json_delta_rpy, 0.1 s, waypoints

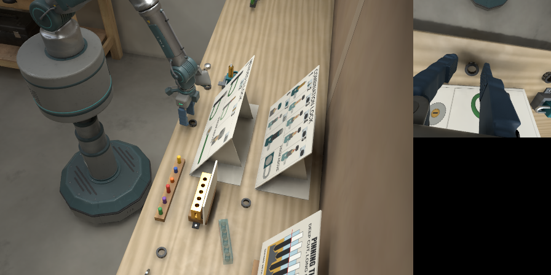R 297 -486 45, 8 5 -100, 87 49 10, 48. Base. Camera -314 -1389 1200, 39 50 -77, 78 -62 -1

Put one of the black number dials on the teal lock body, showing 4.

{"arm": {"position": {"x": 12.6, "y": -16.3, "z": -20.0}, "rotation": {"roll": -0.1, "pitch": 0.2, "yaw": -0.4}}}
